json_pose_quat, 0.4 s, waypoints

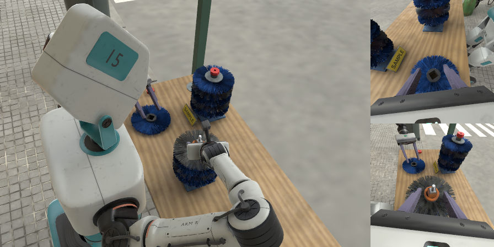R 411 34 214, 24 66 -71, 94 -34 0, 72. L 365 396 63, 18 -68 -71, -97 -26 1, 75. Base. Camera 15 -522 1078, 34 58 -74, 89 -45 6
{"right": {"position": [0.411, 0.034, 0.214], "rotation": [0.218, -0.757, -0.531, -0.314], "gripper": 0.072}, "left": {"position": [0.365, 0.396, 0.063], "rotation": [0.235, 0.733, -0.563, 0.302], "gripper": 0.075}, "base": [0.000, 0.000, 0.000]}

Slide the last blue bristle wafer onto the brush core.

{"right": {"position": [0.420, -0.028, 0.236], "rotation": [0.228, -0.739, -0.555, -0.306]}, "left": {"position": [0.364, 0.396, 0.036], "rotation": [0.233, 0.731, -0.564, 0.304], "gripper": 0.035}}
